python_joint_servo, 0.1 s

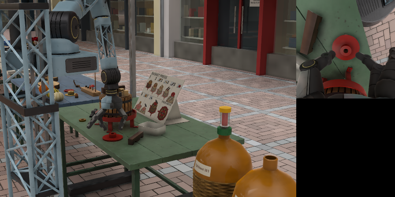R joints -45 65 -13 127 -50 -15 -59, 425 217 69, -1 -2 -100, -84 55 0, 62, tips 0 -43 176, 30 124 157, 0 41 178, -30 125 157. Torso joints 702. Camera -624 -1579 707, 57 79 -23, 81 -58 -1
arm.servo_j([-0.779, 1.130, -0.231, 2.208, -0.874, -0.261, -1.032])
arm.gripper.move(0.062)
arm.move_thumb(0.000, -0.043, 0.176)
arm.move_index(0.030, 0.124, 0.157)
arm.move_middle(0.000, 0.041, 0.178)
arm.move_ring(-0.030, 0.125, 0.157)
torso.move(0.702)

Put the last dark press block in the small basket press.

arm.servo_j([-0.681, 1.054, -0.147, 2.215, -1.023, -0.112, -1.053])
arm.gripper.move(0.074)
arm.move_thumb(0.000, -0.051, 0.176)
arm.move_middle(0.000, 0.049, 0.178)
